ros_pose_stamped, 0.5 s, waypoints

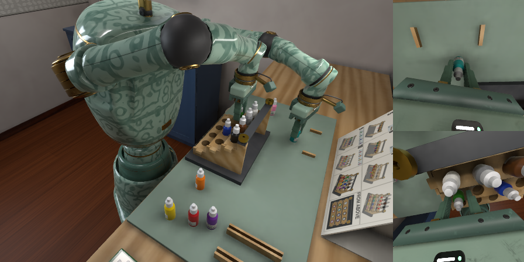R 419 77 922, 0 0 -100, 1 -100 0, 36. L 605 156 870, 0 1 -100, -25 -97 0, 24. Base. Camera 621 -536 1347, -40 67 -63, 85 53 2
right_pose: {position: {x: 0.4193, y: 0.0769, z: 0.9224}, orientation: {x: -1.000, y: -0.003, z: 0.000, w: 0.000}}
right_gripper: {position: 0.0361}
left_pose: {position: {x: 0.6051, y: 0.1558, z: 0.8700}, orientation: {x: -0.992, y: 0.127, z: 0.003, w: 0.002}}
left_gripper: {position: 0.0244}
base: {forward: 0.0000, left: 0.0000, turn_left: 0.000}

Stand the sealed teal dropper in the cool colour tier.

right_pose: {position: {x: 0.4233, y: 0.0624, z: 0.9715}, orientation: {x: -1.000, y: -0.003, z: 0.000, w: 0.001}}
left_pose: {position: {x: 0.6049, y: 0.1558, z: 0.8703}, orientation: {x: -0.992, y: 0.127, z: 0.003, w: 0.003}}
left_gripper: {position: 0.0185}
base: {forward: 0.0002, left: 0.0000, turn_left: 0.000}
